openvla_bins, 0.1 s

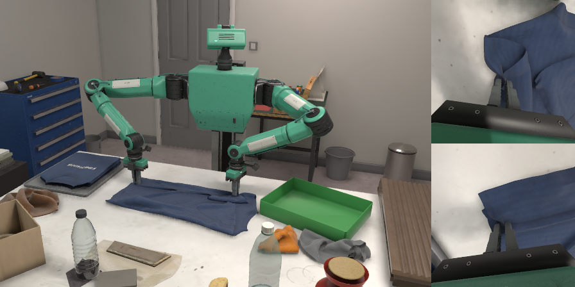R -383 184 1956, -1 93 36, 91 16 -38, 10. L 91 223 1837, -2 94 35, -54 29 -79, 9. Base. Camera 1687, 2 -94 -35

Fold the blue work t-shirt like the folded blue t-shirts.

129 128 128 128 128 128 17 128 128 127 128 128 128 16 128 128 128
